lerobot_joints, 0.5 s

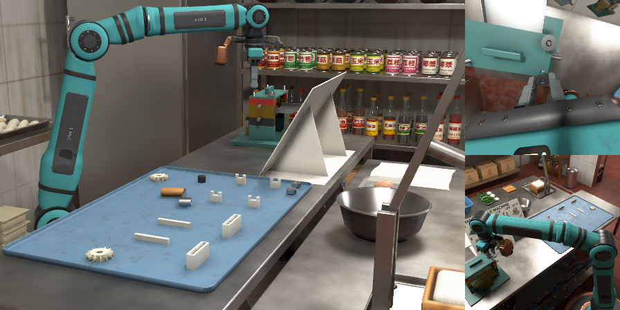R joints -45 8 79 0 92 -165, 543 477 214, 0 0 -100, 50 -87 0, 26. Base. Camera 1422 -1436 495, -43 87 -25, 89 45 0
{"j1.pos": -44.6, "j2.pos": 8.2, "j3.pos": 79.3, "j4.pos": 0.2, "j5.pos": 92.3, "j6.pos": -165.0, "grip.pos": 23, "forward.pos": 0.0, "left.pos": 0.0, "turn_left.pos": 0.0}

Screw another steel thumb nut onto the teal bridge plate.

{"j1.pos": -44.6, "j2.pos": 7.8, "j3.pos": 82.2, "j4.pos": 0.2, "j5.pos": 89.8, "j6.pos": -165.1, "grip.pos": 1, "forward.pos": 0.0, "left.pos": -0.1, "turn_left.pos": 0.0}
